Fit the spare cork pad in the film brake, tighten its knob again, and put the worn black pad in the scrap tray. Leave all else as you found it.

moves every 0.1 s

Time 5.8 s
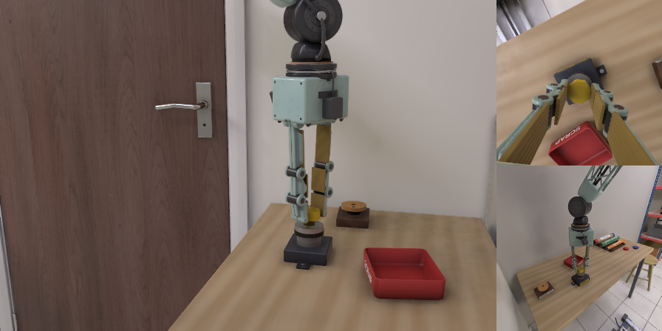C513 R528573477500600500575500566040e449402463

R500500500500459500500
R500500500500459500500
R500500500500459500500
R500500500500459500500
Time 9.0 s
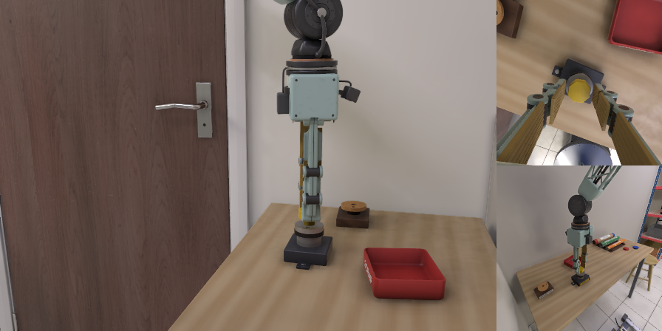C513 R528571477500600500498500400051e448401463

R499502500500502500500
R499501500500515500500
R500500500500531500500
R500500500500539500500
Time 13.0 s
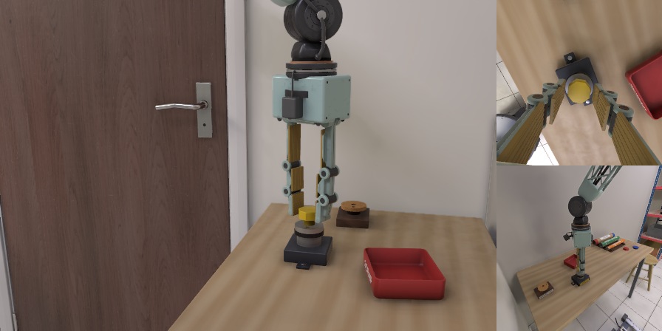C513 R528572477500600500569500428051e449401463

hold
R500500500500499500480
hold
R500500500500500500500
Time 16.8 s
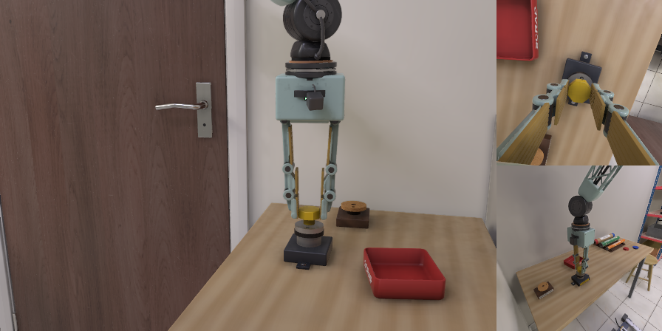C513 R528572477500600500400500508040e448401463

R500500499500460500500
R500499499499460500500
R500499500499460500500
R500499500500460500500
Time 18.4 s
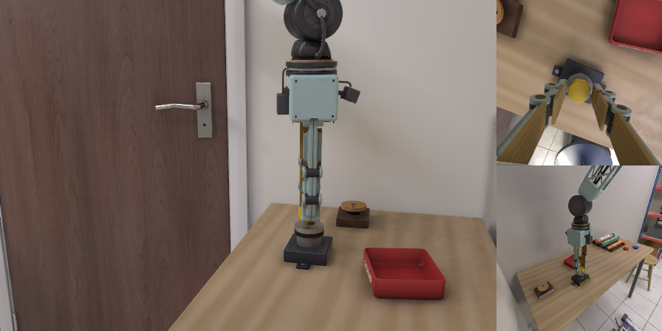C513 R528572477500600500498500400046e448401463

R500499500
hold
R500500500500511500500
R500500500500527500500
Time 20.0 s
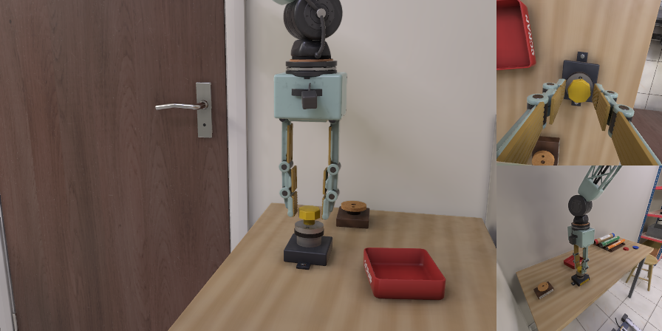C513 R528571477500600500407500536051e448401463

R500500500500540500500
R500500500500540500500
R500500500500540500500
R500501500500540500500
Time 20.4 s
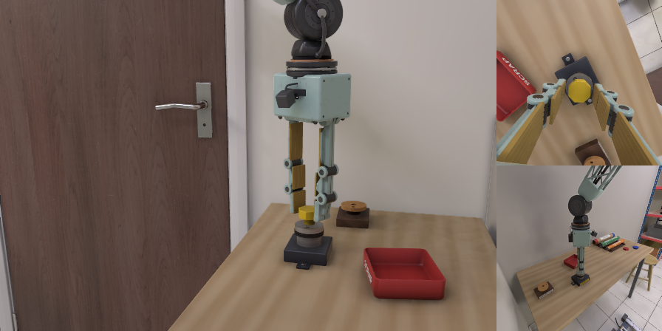C513 R528572477500600500437500578051e448401463

R499500500500541500500
R500500500500541500500
R500500500500540500500
R500500500500540500500
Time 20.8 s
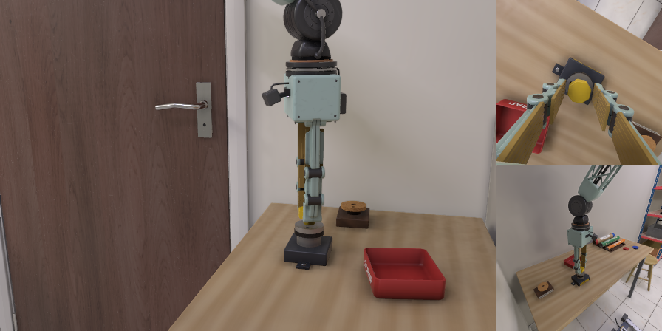C513 R528572477500600500493500600051e448401463

R500500500500540500500
R500500500500540500500
R500501500500540500500
R500500500500540500500
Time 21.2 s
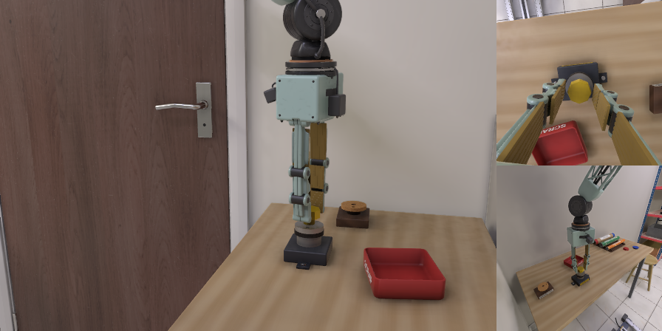C513 R528572477500600500557500582051e448401463

R500500500500540500500
R500500500500540500500
R500500500500540500500
R500500500500541500500
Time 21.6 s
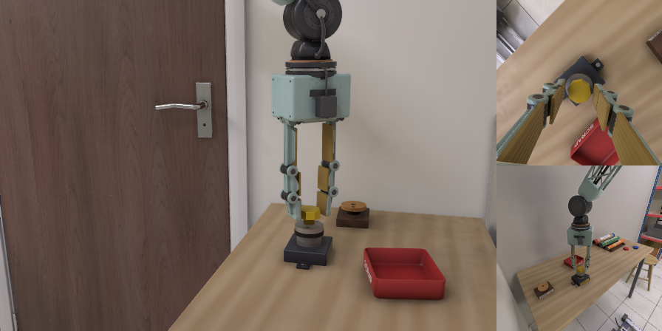C513 R528572477500600500594500535051e448401463

R500500500500540500500
R500500500500540500500
R500501500500540500500
R500501500500540500500
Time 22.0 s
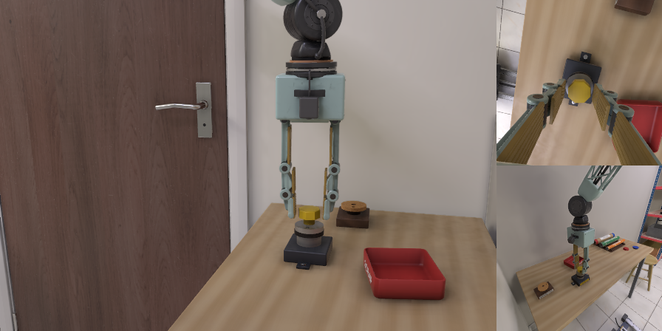C513 R528572477500600500597500476051e448401463

R500500500500541500500
R500499500500541500500
R500500500500535500500
R500500500500520500500
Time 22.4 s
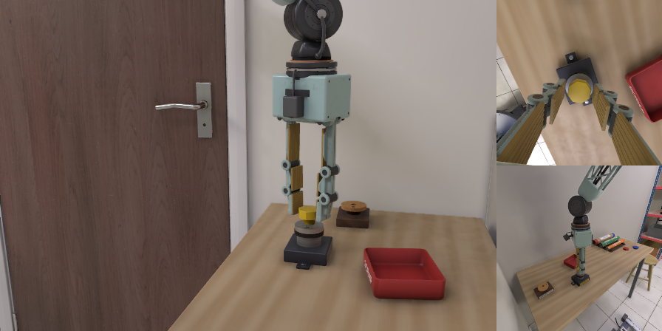C513 R528572477500600500573500432051e448401463

hold
R500500500
R500500500500499500480
hold
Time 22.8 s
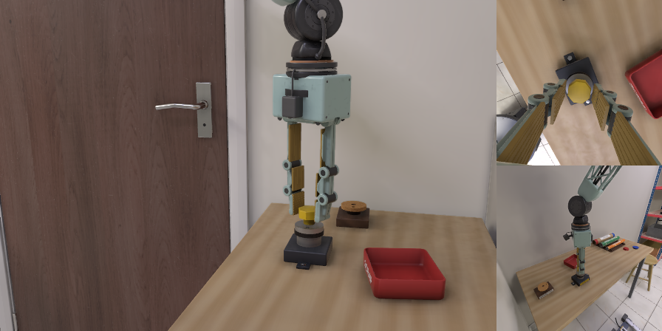C513 R528572477500600500569500428043e448401463

R500500500
hold
hold
hold
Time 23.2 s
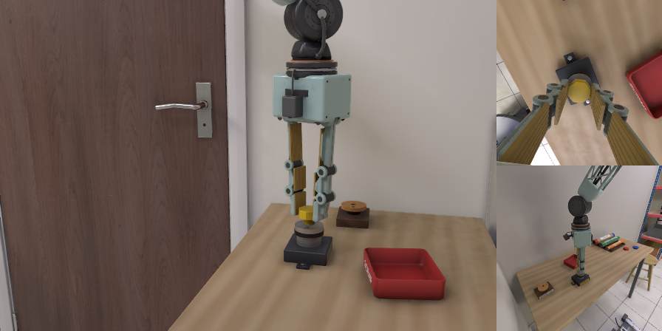C513 R528572477500600500569500428040e448401463

hold
hold
R500500500500483500500
R500500500500467500500
R500500500500460500500
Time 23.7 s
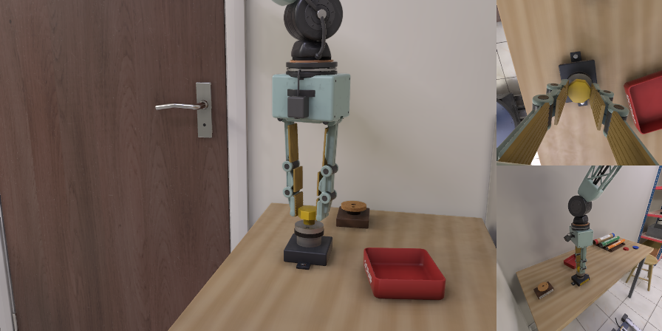C513 R528572477500600500588500453040e448401463

R500500500500460500500
R500500500500459500500
R500500500500460500500
R500500500500460500500
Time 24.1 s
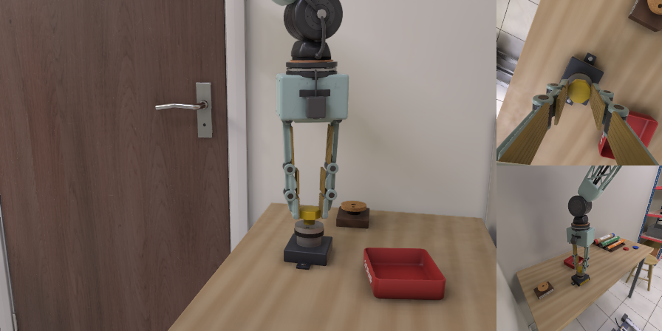C513 R528572477500600500600500504040e448401463

R500500500500460500500
R500500500500460500500
R500500500500459500500
R500500500500459500500
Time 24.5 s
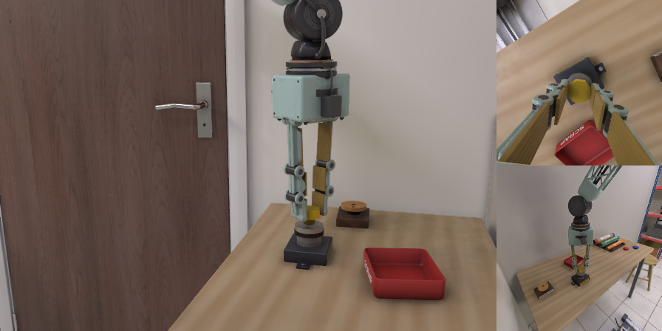C513 R528572477500600500575500566040e448401463

R500500500500460500500
R500500500500460500500
R500500500500459500500
R500500500500459500500
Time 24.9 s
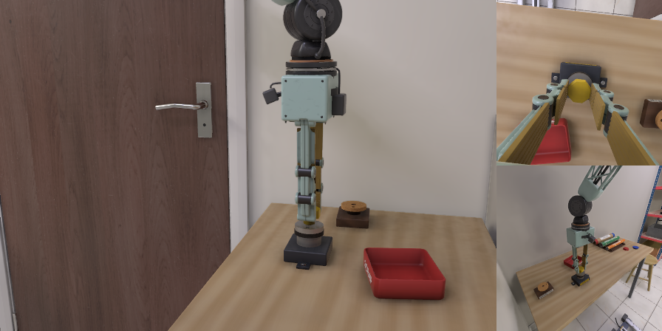C513 R528572477500600500524500597040e448401463

R500500500500460500500
R500500500500460500500
R500500500500460500500
R500500500500460500500
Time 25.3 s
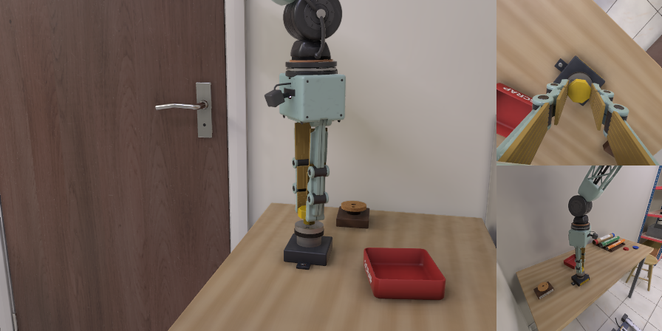C513 R528572477500600500465500594040e448401463

R500500500500460500500
R500500500500459500500
R500500500500460500500
R500500500500460500500
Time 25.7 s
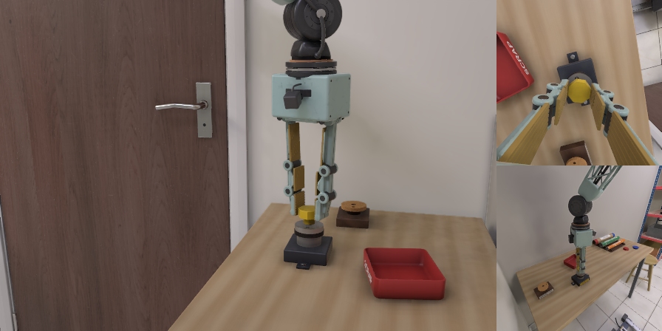C513 R528572477500600500418500557040e448401463

R500500500500460500500
R500500500500459500500
R500500500500459500500
R500500499500460500500
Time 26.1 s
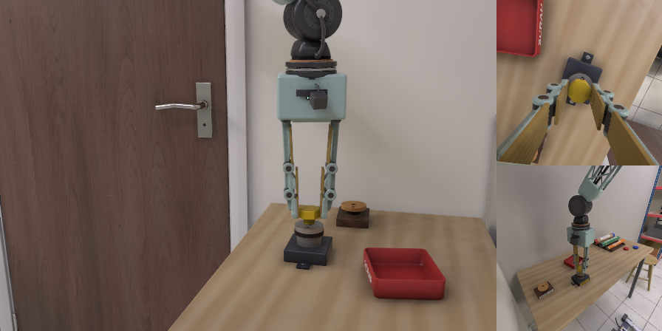C513 R528572477500600500400500500040e448401463

R500500500500460500500
R500499500500460500500
R500499500500459500500
R500499500500460500500
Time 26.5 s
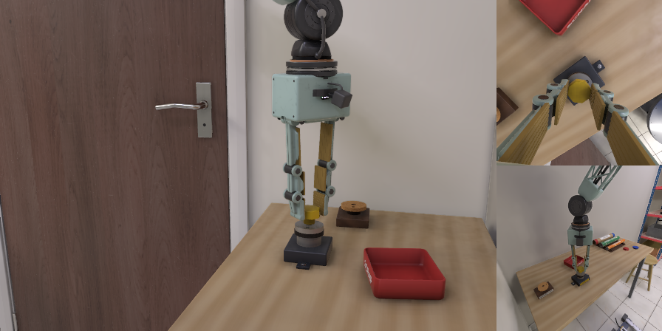C513 R528572477500600500418500443040e448401463

R500499500500460500500
R500498500500459500500
R500498500500459500500
R500498500500460500500
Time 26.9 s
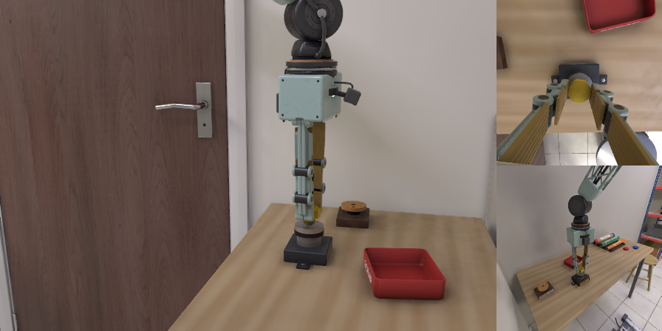C513 R528572477500600500464500407040e448401463

R500498500500460500500
R500498500500470500500
R500498500500487500500
hold
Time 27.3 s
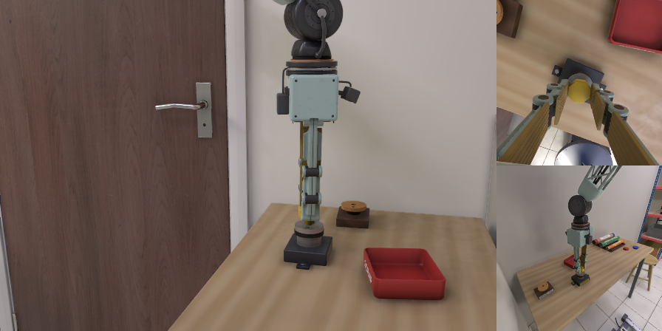C513 R528572477500600500498500400040e448401463

R500498500500500500500
R500498500500500500511
hold
hold
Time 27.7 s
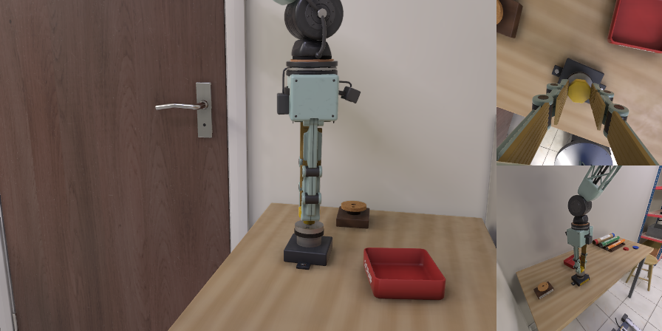C513 R528571477500600500498500400044e448401463

hold
hold
R500501500500510500500
R500500500500526500500
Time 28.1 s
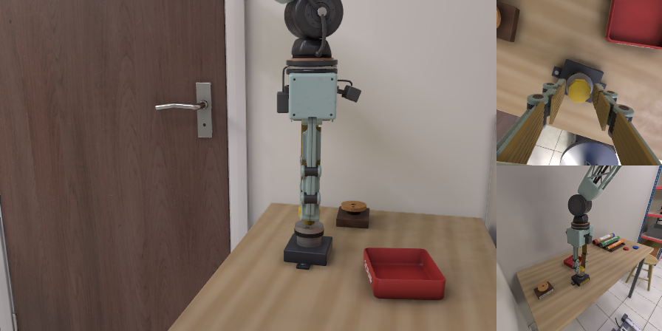C513 R528571477500600500487500401051e448401463

R500500500500537500500
R500500500500541500500
R500501500500541500500
R500501500500540500500
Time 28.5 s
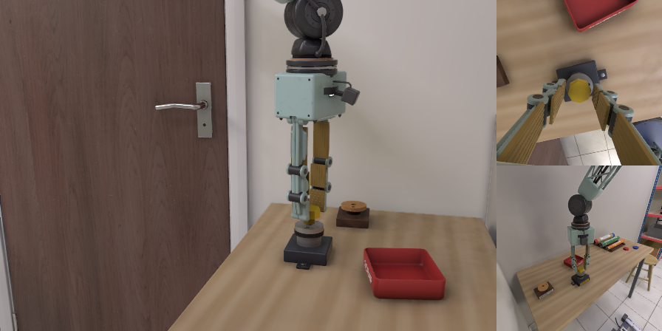C513 R528571477500600500433500426051e448401463

R500500500500540500500
R500500500500540500500
R500500500500540500500
R500500500500540500500
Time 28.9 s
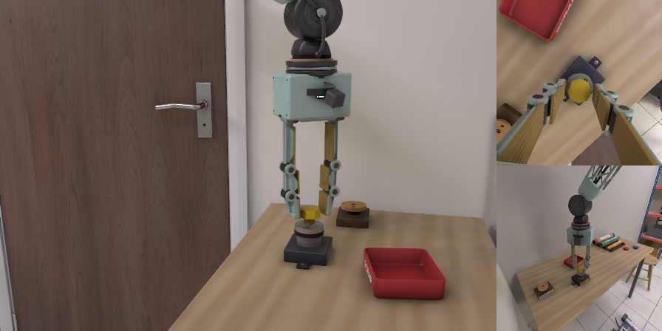C513 R528571477500600500403500477051e448401463

R500500500500540500500
R500500500500540500500
R500501500500541500500
R499500500500541500500
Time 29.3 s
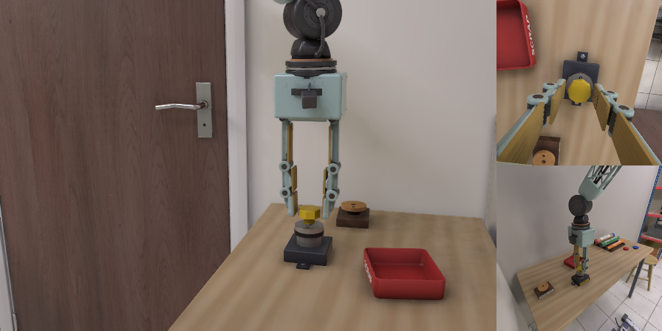C513 R528571477500600500407500536051e448401463

R500500500500540500500
R500500500500540501500
R500500500500540501500
R500500500500540500500
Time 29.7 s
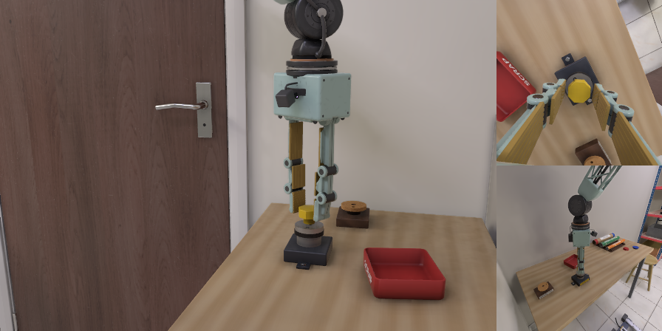C513 R528571477500600500444500583051e448401463

R500500500500540500500
R500500500500540500500
R500500500500540500500
R500500500500540500500
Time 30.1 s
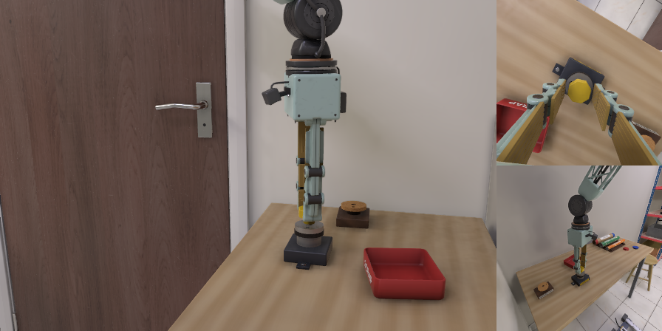C513 R528571477500600500500500600051e448401463

R500500500500541500500
R500501500500541500500
R500500500500540500500
R500500500500540500500
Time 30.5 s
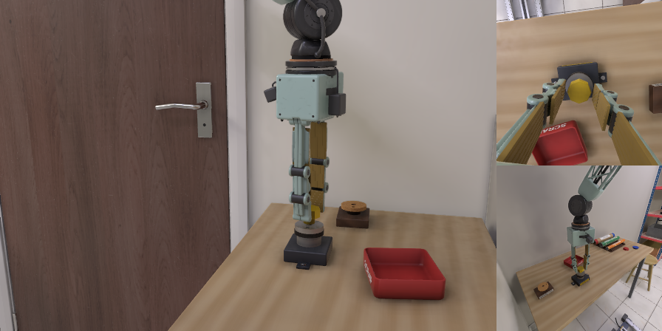C513 R528571477500600500557500582051e448401463

R500500500500540500500
R500500500500540500500
R500501500500540500500
R500500500500540500500
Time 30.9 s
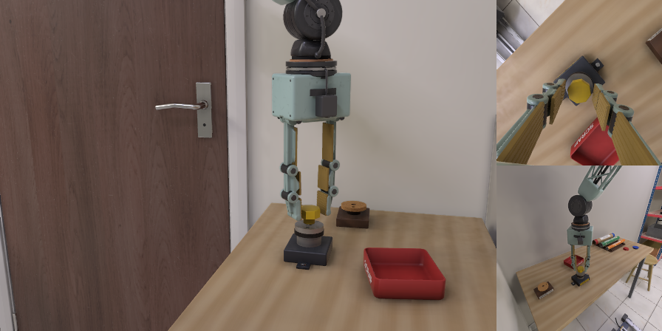C513 R528572477500600500594500535051e448401463

R500500500500540500500
R500500500500540500500
R500501500500541500500
R500500500500541500500
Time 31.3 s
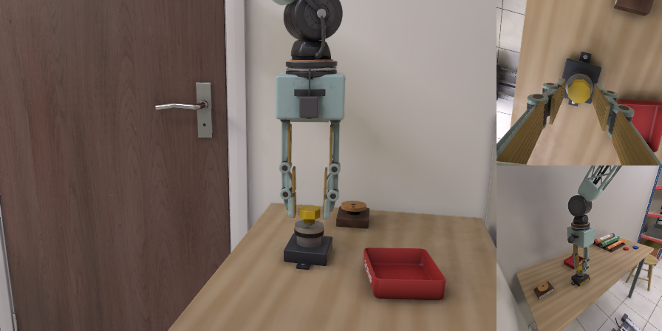C513 R528572477500600500597500475051e448401463

R500500500500540500500
R500500500500540500500
R500500500500535500500
R500500500500520500500
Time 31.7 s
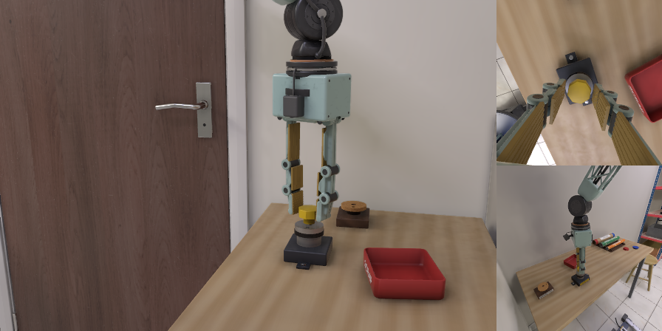C513 R528572477500600500571500429051e448401463

hold
hold
R500500500500500500480
hold
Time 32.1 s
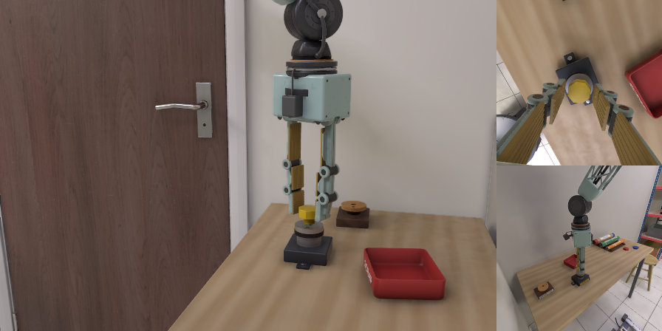C513 R528572477500600500569500428051e448401463

hold
hold
hold
hold
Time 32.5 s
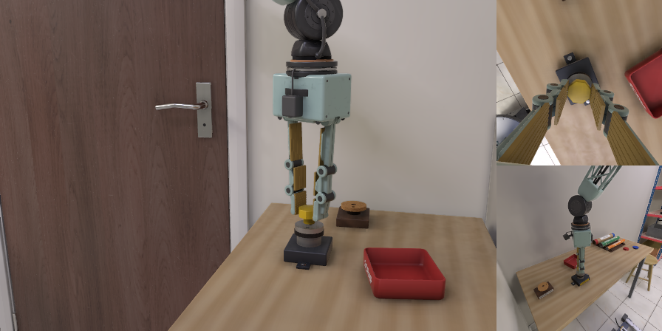C513 R528572477500600500569500428040e448401463

hold
hold
R500500500500483500500
R500500500500466500500
R500500500500459500500
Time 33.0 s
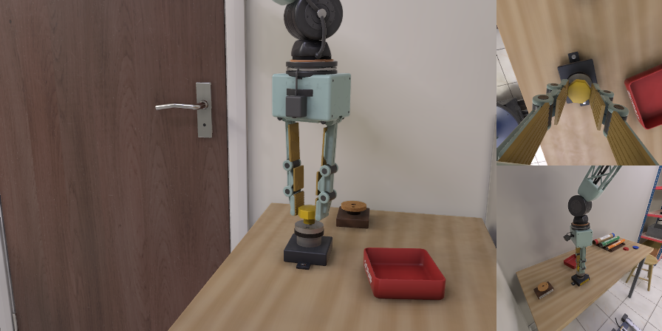C513 R528572477500600500585500447040e448401463

R500500500500460500500
R500500500500460500500
R500500500500460500500
R500500500500460500500
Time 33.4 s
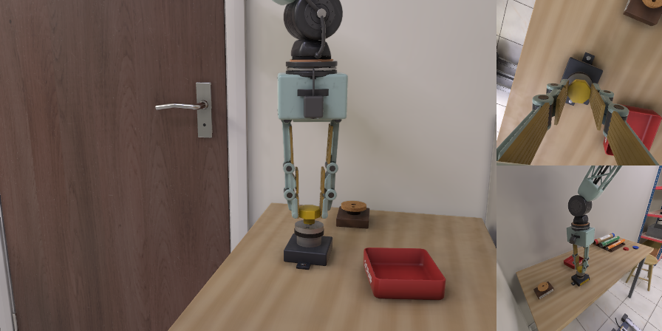C513 R528572477500600500600500504040e448401463

R500500500500459500500
R500500500500459500500
R500500500500460500500
R500500500500460500500
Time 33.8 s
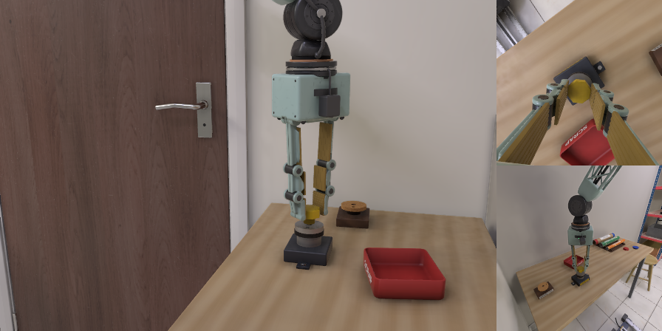C513 R528572477500600500584500554040e448401463

R500500500500460500500
R500500500500460500500
R500500500500459500500
R500500500500460500500
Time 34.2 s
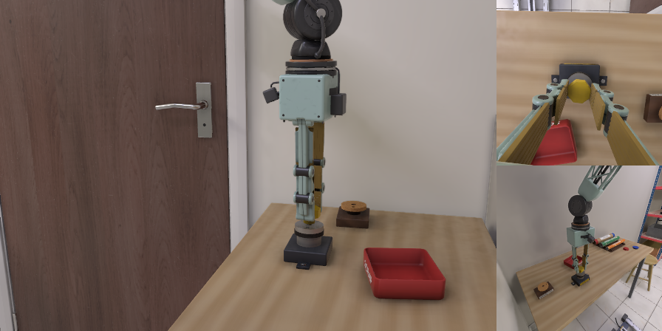C513 R528572477500600500531500595040e448401463

R500500500500460500500
R500500500500460500500
R500500500500459500500
R500500500500459500500
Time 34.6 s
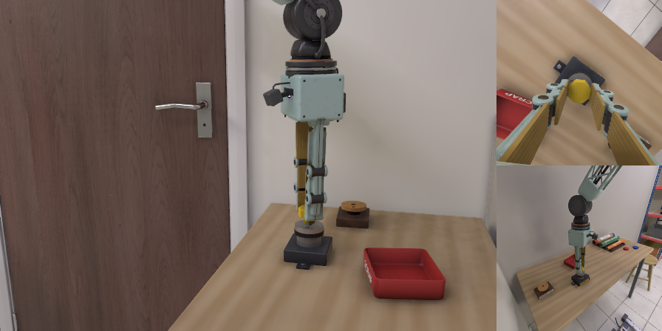C513 R528572477500600500472500596040e448401463

R500500500500460500500
R500500500500460500500
R500500500500460500500
R500500500500459500500
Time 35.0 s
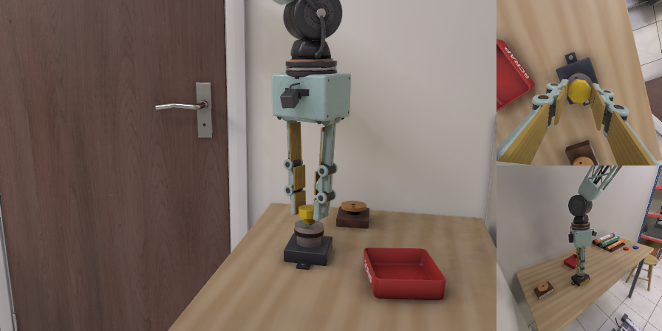C513 R528571477500600500423500563040e448401463

R500500500500459500500
R500500500500460500500
R500500500500460500500
R500500500500460500500
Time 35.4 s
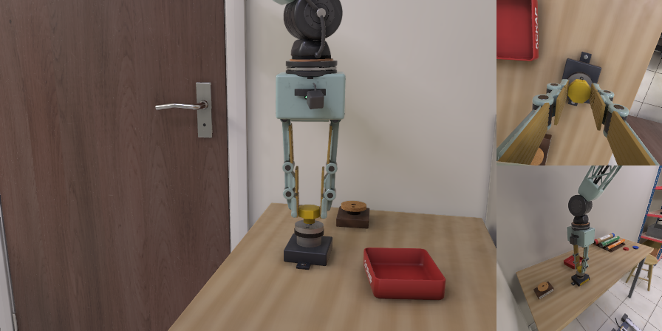C513 R528571477500600500400500508040e448401463

R500499500500460500500
R500499500500460500500
R500499500500459500500
R500499500500459500500
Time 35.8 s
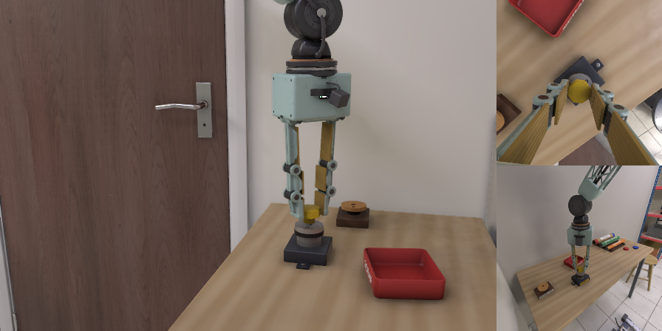C513 R528571477500600500413500450040e448401463

R500498500500460500500
R500498500500460500500
R500498500500460500500
R500498500500459500500
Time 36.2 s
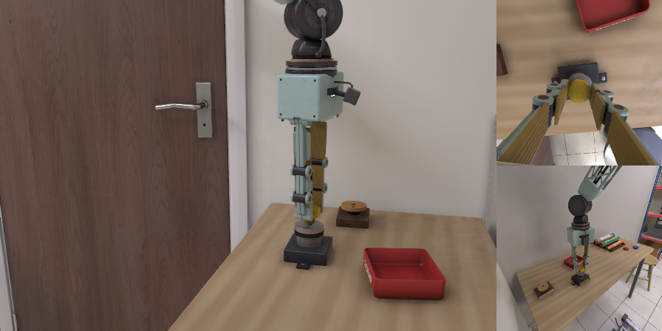C513 R528571477500600500457500410040e448401463

R500497500500460500500
R500497500500470500500
R500497500500486500500
hold
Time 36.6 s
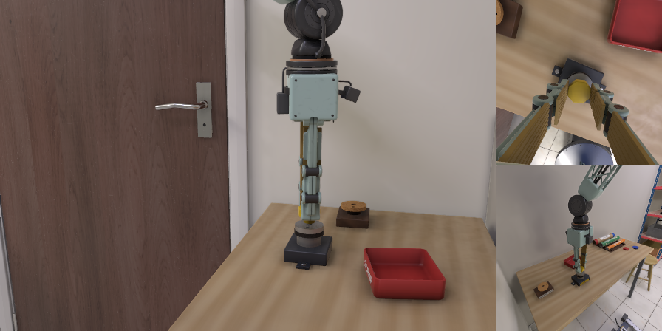C513 R528571477500600500498500400040e448401463

hold
R500497500500500500511
hold
hold
